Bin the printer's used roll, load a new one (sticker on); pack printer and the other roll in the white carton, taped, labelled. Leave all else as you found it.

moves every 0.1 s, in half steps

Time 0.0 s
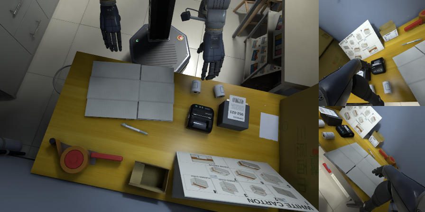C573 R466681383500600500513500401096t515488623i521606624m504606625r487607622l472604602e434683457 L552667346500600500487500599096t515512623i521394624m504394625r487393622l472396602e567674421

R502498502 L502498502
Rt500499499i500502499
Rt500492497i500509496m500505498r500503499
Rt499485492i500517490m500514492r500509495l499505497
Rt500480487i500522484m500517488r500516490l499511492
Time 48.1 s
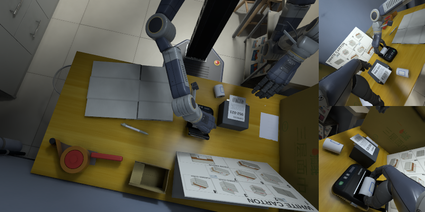C573 R559709296500600500597500476052t515512624i524579625m506580625r490542556l478542551e511652373 L613670331500600500559500580096t515512623i521394624m504394625r487393622l472396602e647687380

Rt500499500i500503500m500503500r500498505l501497505
Rt500497500i500505500m500504500r500498509l501498504
Rt500497500i500505500m500504500r500499507l500499503
Rl500500502
Ri500501500r500500502
Rl500500502
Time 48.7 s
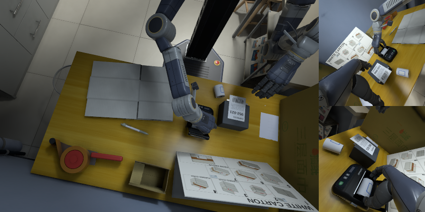C573 R559709296500600500597500476060t515510625i524585626m507584625r490540566l478540557e511652373 L613670331500600500559500580096t515512623i521394624m504394625r487393622l472396602e647687380

Ri500499500
Rl500500502
R500484502
R500456502
R498444502500502500500t500491500i500508500m500508500l501499501
R500452502500506500500t500483500i500517500m500517500
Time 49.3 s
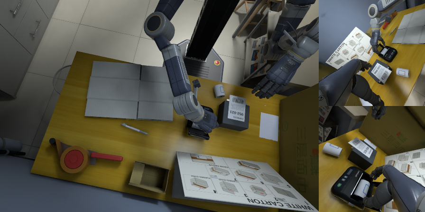C573 R559703296500600499597500475061t515509625i524584626m507585625r490540566l478540559e509650373 L613670331500600500559500580096t515512623i521394624m504394625r487393622l472396602e647687380

R500464502500516500500t500481499i500520499m500520500e480488503
R500470500500528500500t500486498
R500474500500534498500
R500476500500536498500
R500480500500538500500
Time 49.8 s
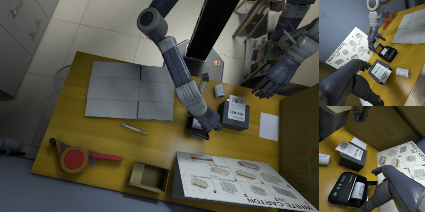C573 R559693296500600500587500451096t515488623i524604625m507606626r490540566l479539560e502649376 L613670331500600500559500580096t515512623i521394624m504394625r487393622l472396602e647687380

R500482500500538500500
R500486500500536500500e484492507
R500488498500538500500
R500490498500538500500
R500492498500536500500
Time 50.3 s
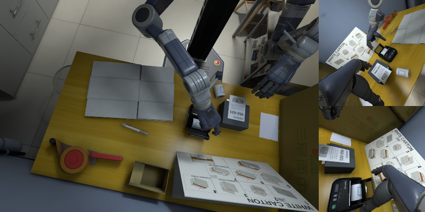C573 R559690295500600500564500424096t515488623i524604625m507606626r490540566l479539560e498648378 L613670331500600500559500580096t515512623i521394624m504394625r487393622l472396602e647687380

R500494498500536500500
R500496498500536500500
R500498496500536500500
R500498496500536500500e506492492
R500500496500536500500
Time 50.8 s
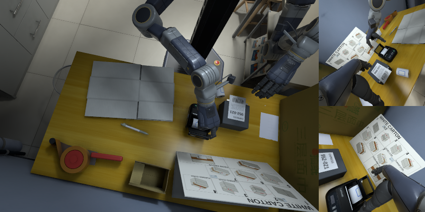C573 R559689294500600500535500406096t515488623i524604625m507606626r490540566l479539560e498647377 L613670331500600500559500580096t515512623i521394624m504394625r487393622l472396602e647687380

R498500496500536500500
R500502496500534500500
R500504496500534500500
R498506496500536500500
R500504496500536500500e521494485
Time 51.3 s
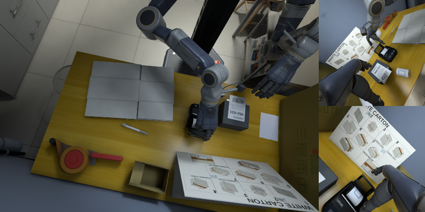C573 R558690292500600500505500400096t515488623i524604625m507606626r490540566l479539560e503647375 L613670331500600500559500580096t515512623i521394624m504394625r487393622l472396602e647687380

R498502494500534500500
R498502494500534500500
R498504496500528500500
hold
hold
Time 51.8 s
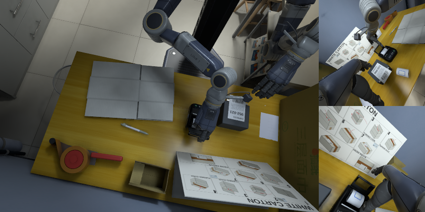C573 R558691290501600500476501403096t515488623i524604625m507606626r490540566l479539560e507647372 L613670331500600500559500580096t515512623i521394624m504394625r487393622l472396602e647687380

hold
hold
hold
R500498504
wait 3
R500540504496500502500
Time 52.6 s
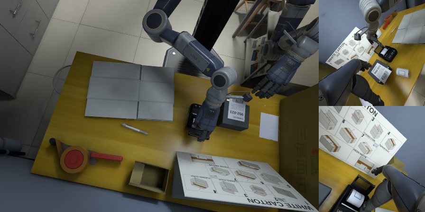C573 R558691290500600500476500403096t515488623i524604625m507606626r490540566l479539560e507647372 L613670331500600500559500580096t515512623i521394624m504394625r487393622l472396602e647687380

R500574506492500502500e503534514
R503566512492500502500
R505538516492500502500
R505520520494500502500
R503510522494500502500t500503501i500499500m500498500
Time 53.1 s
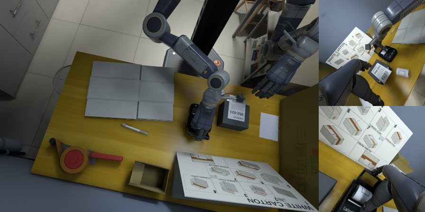C573 R559705293498600494476494403096t515488623i524605625m507606626r490540566l479539560e507654376 L613670331500600500559500580096t515512623i521394624m504394625r487393622l472396602e647687380

R503502518490500503500t500505501i500497501r500500499l500500499
R503498516486500503500t500508502i500495501m500496500r500500497l500500498
R503496514486500503500l500500497
R503494512486500503500t500506502i500496501m500495501r500500497
R503496512488500503500t500505501i500497500m500496500r500500497l501500498
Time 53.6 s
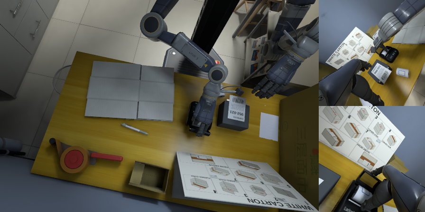C573 R559705296495598482477481405089t515496625i524598627m507602626r490540563l479539557e504657379 L613670331500600500559500580096t515512623i521394624m504394625r487393622l472396602e647687380

R503496512488500503500i500498500l501501498e494504506
R503498512490500505500r500501498
R503498512490500503500t500501500i500499499m500499500l500501499
R503498512490500503500i500500499m500499500r500501499l500501499
R503498510492500502500i500500499
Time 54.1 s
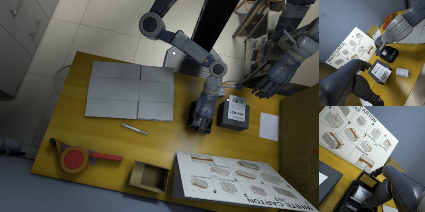C573 R560704298493596471477470407081t515500626i523594627m506598626r490541561l479540555e503659381 L613670331500600500559500580096t515512623i521394624m504394625r487393622l472396602e647687380

R503500510492500502500t500501500i500501499m500499500
R501500510492500502500i500501498
R501502512492500502500
R503504514494500502500m500499500
R508510532t500501500i500499499m500497500
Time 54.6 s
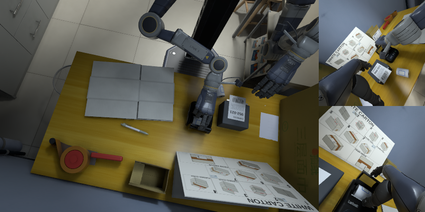C573 R560703301491593465478464410076t515505626i523594626m506597626r490541560l479541554e503661383 L613670331500600500559500580096t515512623i521394624m504394625r487393622l472396602e647687380

R513514549504500500500t500502500i500497500m500496500r500501499e495512514
R511514547516500497500t500497499e496504506
R508514534526500495500t500496499i500496500m500497500e500496496
R505516524532500492500t500500499m500495500e502492492
R503518518536500492500t500503500i500497501m500496501l500500499
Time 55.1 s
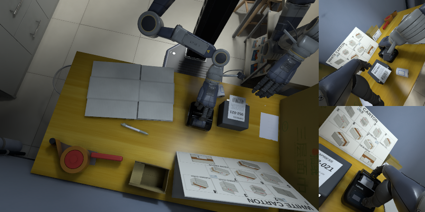C573 R563705311494597478477478405071t515506625i523590626m506593625r490542560l479541554e502662384 L613670332500600500559500580096t515512623i521394624m504394625r487393622l472396602e647687380

R500510508524500495500t500506500i500495500m500494500r499500499
Rt500495499i501502500m500499500r499499501l500499501
Rt500494499i501504499r500498507l501498506
R500498504 L500498504
R500500504502500500500l500499504
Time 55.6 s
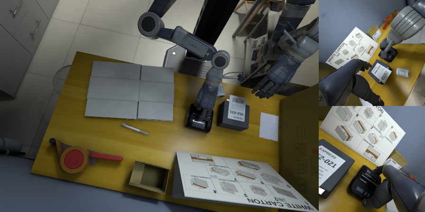C573 R563706313497599488476488404073t515503625i524591625m506592625r490540565l479539558e502661383 L613670331500600500559500580096t515512623i521394624m504394625r487393622l472396602e647687380

R502504504514500495500
R502506506522500493500i500499500
R502506508516500495500
hold
Rm500497501
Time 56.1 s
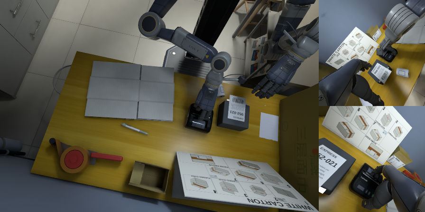C573 R563707314500600498476498403075t515502625i524591625m506594625r490540566l478539560e503660382 L613670331500600500559500580096t515512623i521394624m504394625r487393622l472396602e647687380

Ri499499500m500496501
hold
Rm500495501
R502504504 L500498502
R502494504m500494501e500488498 L500488502e500490498
R502482506e500476498 L500476502e500476500
R500474504m500495500e500472500 L500472502e500472502
R500480502m500501500e500480500 L500480502e500480502
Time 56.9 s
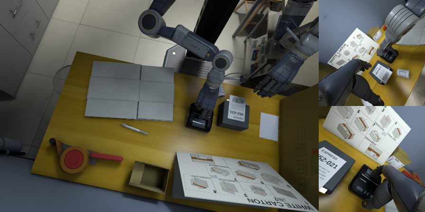C573 R564703314500600499476499403072t515502625i523591625m506588626r490540566l478539560e503656382 L613666331500600500559500580096t515512623i521394624m504394625r487393622l472396602e647683380

Ri501500500m500503499
L500500502
hold
hold
hold
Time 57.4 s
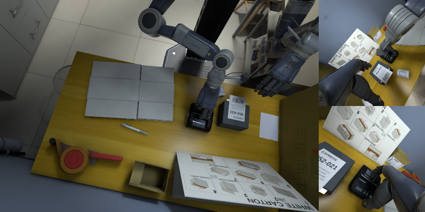C573 R564703314500600500476500403074t515502625i524591625m506591625r490540566l478539560e503655382 L613665331500600500559500580096t515512623i521394624m504394625r487393622l472396602e647682380

R498474502 L492494502508490508500e521490485
R498448504 L486490501519480515500e535482474
R501428514 L486490499521478517500e531480474
R501422526502500498500 L484490501521478517500e521484479
R488430529506504492500 L482490503521478517500e515486481
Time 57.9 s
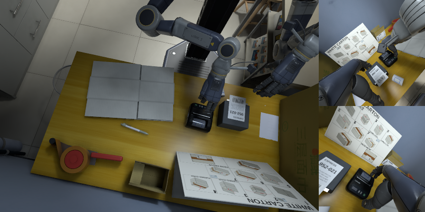C573 R564687317502600500476501403074t515502625i524591625m506591625r490540566l478539560e501651380 L609663332485598515545493589096t515512623i521394624m504394625r487393622l472396602e653678375

R467442524507508484500 L482490503521478517500e511488485
R449458519511512475500 L484488501521478519500e507490488
R439468517512516471500 L484490501523478519500e503492490
R437472516514516471500 L484490501521478517500e500494492
R437474516514516471500 L484490501521478517500e498496496
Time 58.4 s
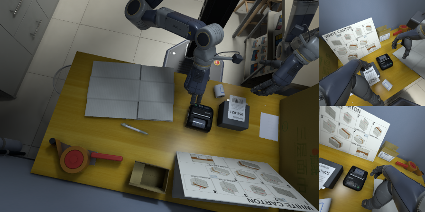C573 R550676322526596509466518408074t515502625i524591625m506591625r490540566l478539560e491652389 L604660332465589530527480594096t515512623i521394624m504394625r487393622l472396602e655676372

R437476516512516471500 L484492503521478517500e496498498
R437476516512516471500 L484492503521478517500e502498498
R437478516512514469500 L484492503521478517500e508498498
R439478515512514469500 L484492503521478517500e512498499
R439476515512516471500 L484492503521478517500e512498501
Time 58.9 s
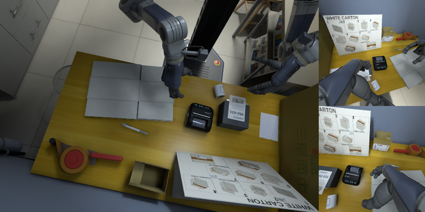C573 R533670326554583514461540417074t515502625i524591625m506591625r490540566l478539560e484655401 L598658333444574537512464592096t515512623i521394624m504394625r487393622l472396602e656676372

R439476515514516471500 L486492503521478517500e512498503
R439478515514516471500 L486492505521478517500e512500505
R439478517512516471500 L484492505521478519500e512500505
R439478517512516471500 L484492505523478519500e512502507
R439478517512514471500 L484492505523478517500e512500507
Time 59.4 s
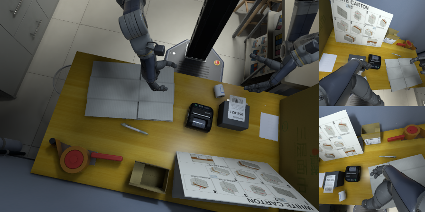C573 R517663330577563514463560429074t515502625i524591625m506591625r490540566l478539560e481656408 L593655333425555536501446584096t515512623i521394624m504394625r487393622l472396602e660676373

R439478517512514471500 L484492505521478517500e511502509
R441478517512516471500 L484494505521478517500e501508512
R441478517512516471500 L484494505521478517500
R441478517512514471500e479478517 L484492505521478517500
R441480517514514471500e473470522 L484492505521478517500
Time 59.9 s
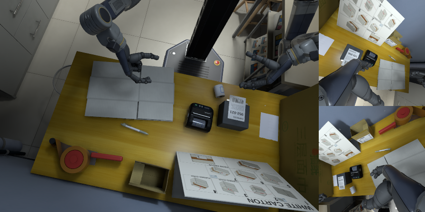C573 R502657334591540509472576441074t515502625i524591625m506591625r490540566l478539560e478654413 L588653334412537529495431572096t515512623i521394624m504394625r487393622l472396602e659678377

R441478517514516471500e475468521 L484492507521478517500
R443478517512516469500e479472517 L484492507521478517500
R443478519512516471500e481470517 L484492507521478517500
R443480519512516471500e485474511 L484492507521478519500
R449480517511514473500e490480503 L484492507521478519500
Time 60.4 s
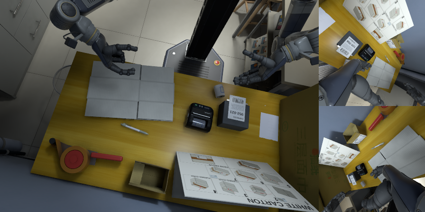C573 R484650338599510496490589456074t515502625i524591625m506591625r490540566l478539560e472646418 L582650334402515513494416553096t515512623i521394624m504394625r487393622l472396602e655682382

R471488512507508484500 L484494507521478517500
R492494504 L484494505519480515500
L492496504513488509500
L500498502504496504500
hold
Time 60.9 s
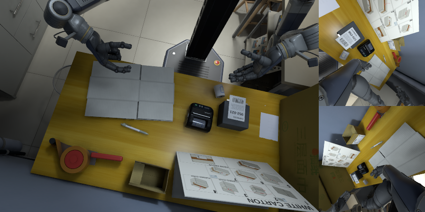C573 R482648339600505494493591458074t515502625i524591625m506591625r490540566l478539560e471645418 L579648335400505502496410542096t515512623i521394624m504394625r487393622l472396602e652684386

hold
L502498502500500500500
hold
R504498502
hold
R504498500
hold
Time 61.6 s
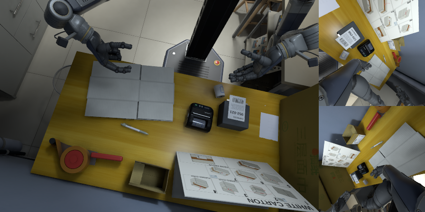C573 R482648338600505494493590458074t515502625i524591625m506591625r490540566l478539560e471645418 L579648335400505502496410542096t515512623i521394624m504394625r487393622l472396602e652684385

hold
hold
B500497500
B501488500
B502476501
B502463501
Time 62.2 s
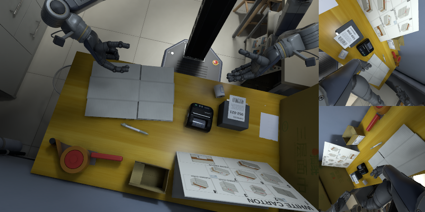C573 R479648339600506494492590458074t515502625i524591625m506591625r490540566l478539560e466645418 L575648335400504502497409542096t515512623i521394624m504394625r487393622l472396602e647684386

B502454501
B503448500
B503445501
B503445501
B503449501
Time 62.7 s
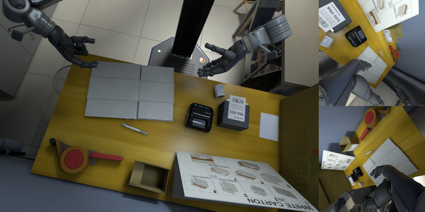C573 R449648343600505494493590458074t515502625i524591625m506591625r490540566l478539560e438645422 L546648339400505502496410542096t515512623i521394624m504394625r487393622l472396602e619684390

B503456501
B502465501
B501476500
B501489500
hold
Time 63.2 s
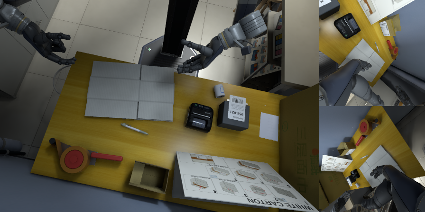C573 R432649345600505495493590458074t515502625i524591625m506591625r490540566l478539560e422645424 L529648342400505502496410542096t515512623i521394624m504394625r487393622l472396602e603684393

hold
hold
hold
hold
hold
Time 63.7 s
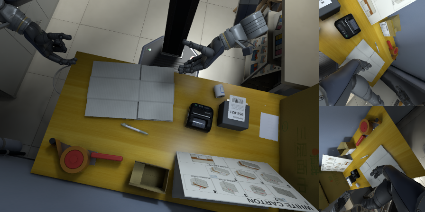C573 R433648344600505495493590458074t515502625i524591625m506591625r490540566l478539560e422645424 L530648341400505502496409542096t515512623i521394624m504394625r487393622l472396602e603684393

hold
hold
Lt502499500i500499499
Lt527482502i501494497m500494499r500498500
Lt554452492i503477488m500480496r499489496l498497498
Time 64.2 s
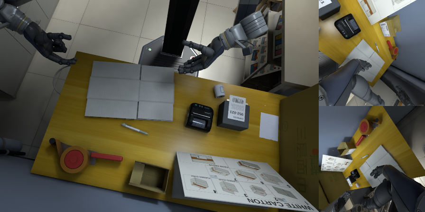C573 R433648344600505495493590458074t515502625i524591625m506591625r490540566l478539560e422645424 L530648341400505502496410542096t521509624i521393623m504393625r487393622l472396602e603684393

Lt557424473i504470481m500466487r497475488l495493495
Lt527410455i504473480m500466484r496471483l491486488
Lt491426457m500477485l490485486
Lm500489491r498489491l493487488
Lt482483491i501495494m501492492r499493493l496494493
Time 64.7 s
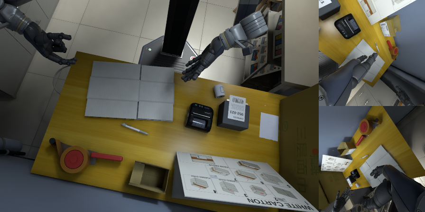C573 R433648344600505495493590458074t515502625i524591625m506591625r490540566l478539560e422645424 L530648341400505502496410542031t565402577i526360601m504352607r483361604l462382592e603684393

Lt491494498r499495494l498496496
Rt502501500i500502500 Lr499496495l499499499
Rt525516501i500512498m500508501r500499503 Ll499497497
Rt550541490i501525492m500520500r499502524l501498509 Lt501501500l500500499
Rt554565472i502543479m499545490r495537551l494516537 Lt500500499
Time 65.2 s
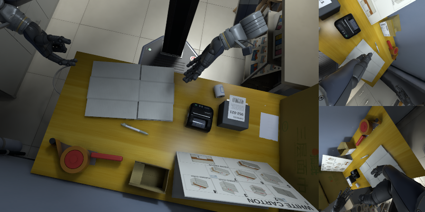C573 R433648344600505495493590458070t540516625i524602623m506599626r490538572l479538561e422645424 L530648341400505502496410542030t556396575i527356597m505346602r482355598l460379588e603684393

Rt528578455i502537478m498551479r493590539l483557541
Rt493567457i501525481m498539478r494596512l480579519 Lt499499500l499496495
Rt481541472i501510490r497566485l483567492
Rt488514491i500505494m500507493l494532484
Rt492504500r499510491l501511490
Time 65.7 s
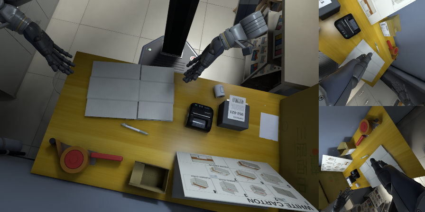C573 R433648344600505495493590458030t560602574i527642598m504652603r483637605l458618590e422645424 L530648341400505502496410542030t556396574i527356597m505346602r482355597l461380589e603684393

R502510502m500501499r499507493l502505495 L502510502t501500500
R502536504 L502538502
R502558506t498501499 L502560502
R502566506500502500500t501500499r500501499 L502566504t497499500
R502566504t500501499 L502566504
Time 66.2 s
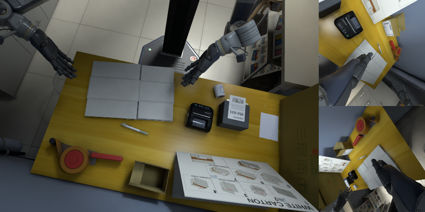C573 R433659345600505494493590458029t555604575i526643597m504653602r482644598l460623585e424650425 L530660341400505502496410542030t557396574i527356597m505346602r482355597l461380589e600688404

R502566504 L502568502
R502556504 L502558502t501500500
R502530504t501500500 L502530502
Rt499501500
Lt501500500
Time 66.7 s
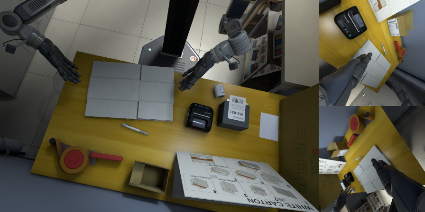C573 R433671346600505494493590458029t557604574i526643597m504653602r482645597l460623585e427654426 L530671341400505502496410542030t556396574i527356597m505346602r482355597l461380589e597690414

Rt501500500
Rt499500500
Lt497499500
L504498502t496499500
Lt497499500
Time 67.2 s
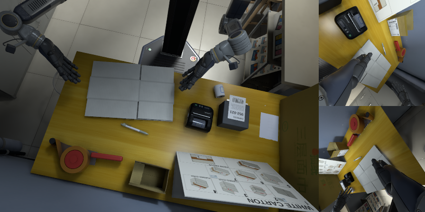C573 R433671346600505494493590458029t555604574i526643597m504653602r482645597l460623585e427654426 L530671342400505502496410542029t555396574i527356597m505346602r482355597l461380588e597690414

Lt502501500
L502498502t502501500
hold
hold
Le510498495
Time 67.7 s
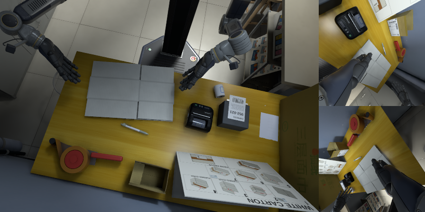C573 R433671346600505494493590458029t556604574i526643597m504653602r482645597l460623585e427654426 L530671342400505502496410542030t555396574i527356597m505346602r482355597l460379588e597690414

Le520498495
Le524496493
Le528496492
Le532494490
Le535494488
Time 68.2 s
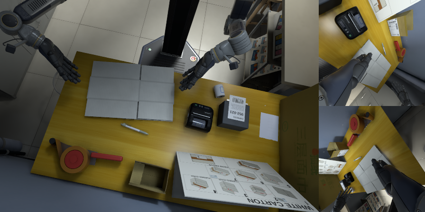C573 R433671346600505494493590458029t556604574i526643597m504653602r482645597l460623585e427654426 L530671342400505501496410542030t555396574i527356597m505346602r482355597l460379588e604689413

Re496494502 L502498502e541490486
Le547486483
Le553482483
Le559478479
Le565472474
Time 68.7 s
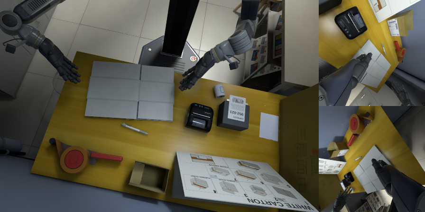C573 R433671346600505494493590458029t556604574i526643597m504653602r482645597l460623585e426654426 L530671342400505501496410542030t555396574i527356597m505346602r482355597l460379588e617685408

Le567466472
Le568458468
Le568450466
Le564444464
Le558442463
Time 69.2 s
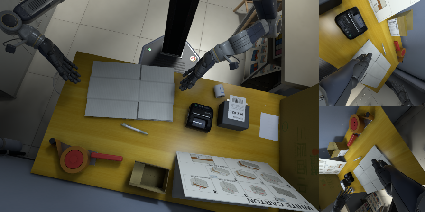C573 R433671346600505494493590458029t556604574i526643597m504653602r482645597l460623585e426653426 L530671342400505501496410542030t555396574i527356597m505346602r482355597l460379588e635672400

L502500502e537460474
Le513484489
hold
Ll500501500
hold
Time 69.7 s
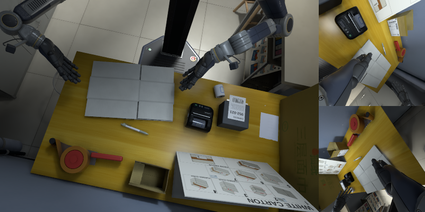C573 R433671346600505494493590458029t556604574i526643597m504653602r482645597l460623585e426654426 L530671342400505502496409542030t555396574i527356597m505346602r482355597l460379588e640667397

R502504500 L502504502
R502530500 L502532500l499496495
R502558500 L502564498
R502572502500502500500 L500578498
R500570502500502500500 L500576500e493514522
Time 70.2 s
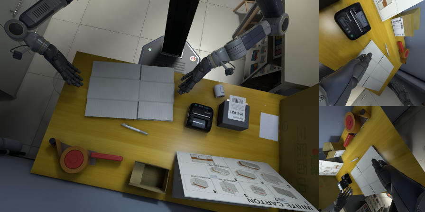C573 R433680345600505494493590458029t556604574i526643597m504653602r482645597l460623585e428657425 L530680341400505502496410542030t555396574i527356597m505346602r482355597l460380589e638671402

R500558502 L502560502500502500500e497508512
R502544500 L502542500e495508510
R502540502 L502536500e494506508
R502536504 L500534502e494504506
R510520501 L494520502e492506500
